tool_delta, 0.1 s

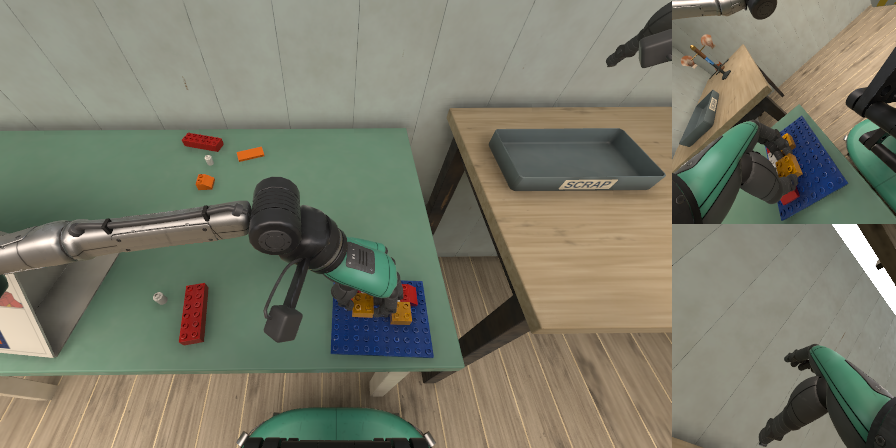R 405 151 475, 7 58 81, 5 -82 58, 96, tips 15 -12 123, 21 106 124, 4 106 125, -13 107 122, -28 104 102. L 43 429 163, 0 100 0, -100 0 5, 25, tips 15 -25 124, 24 -65 125, 6 -65 125, -10 -42 57, -22 -42 51. Base. Head 0 43. Camera 491, 0 81 59, 100 0 0

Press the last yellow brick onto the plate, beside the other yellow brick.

R500500500 L500500501500500500485t503469488i498517494m500515493r499499499l500500500 B500500500 E499499
